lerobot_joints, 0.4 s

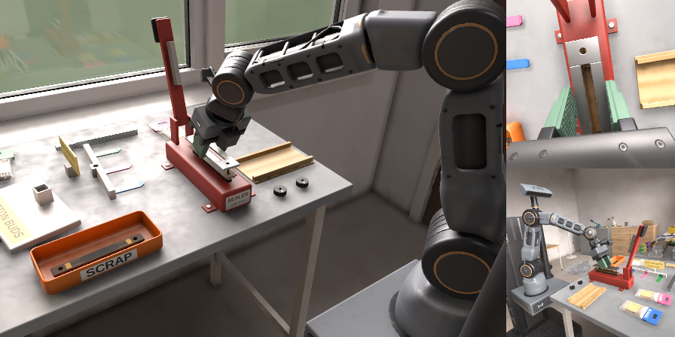R joints -29 9 107 -20 41 40, 503 199 95, 48 1 -88, 2 -100 0, 37. Torso joints 240. Camera -149 563 504, 69 -50 -53, -56 -83 5
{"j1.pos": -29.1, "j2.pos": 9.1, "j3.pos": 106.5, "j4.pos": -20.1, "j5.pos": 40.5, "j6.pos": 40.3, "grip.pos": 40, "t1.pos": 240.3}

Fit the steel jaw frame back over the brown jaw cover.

{"j1.pos": -29.2, "j2.pos": 9.4, "j3.pos": 107.7, "j4.pos": -20.7, "j5.pos": 39.2, "j6.pos": 41.1, "grip.pos": 0, "t1.pos": 240.4}
